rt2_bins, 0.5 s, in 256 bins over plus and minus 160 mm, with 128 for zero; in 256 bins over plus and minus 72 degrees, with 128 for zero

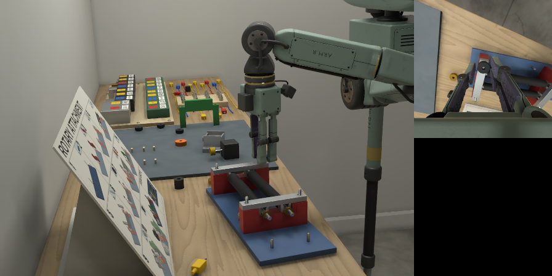R 623 229 91, 0 0 -100, -17 98 0, 31. Base. Camera 1058 1336 483, -26 -92 -29, -96 29 -5

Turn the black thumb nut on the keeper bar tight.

0 127 128 128 128 128 221 190 128 128 128
